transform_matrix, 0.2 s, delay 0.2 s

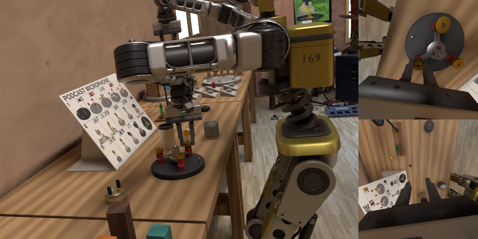R 441 -322 1146, 1 -5 -100, -99 -17 0, 37. L 308 64 889, 0 0 -100, 97 26 0, 24. Base. Camera 29 1023 1256, 28 -92 -28, -96 -26 -13
right matrix: 0.167 -0.986 0.012 0.441 -0.984 -0.167 -0.055 -0.322 0.056 -0.002 -0.998 1.146; gripper: 0.037
left matrix: -0.255 0.967 -0.003 0.308 0.967 0.255 -0.001 0.064 0.000 -0.003 -1.000 0.889; gripper: 0.024
base: 0.000 0.000 0.000

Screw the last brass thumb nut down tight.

right matrix: 0.167 -0.986 0.012 0.441 -0.984 -0.167 -0.055 -0.322 0.056 -0.003 -0.998 1.146
left matrix: 0.560 0.828 -0.001 0.307 0.828 -0.560 -0.003 0.064 -0.003 0.001 -1.000 0.890; gripper: 0.014
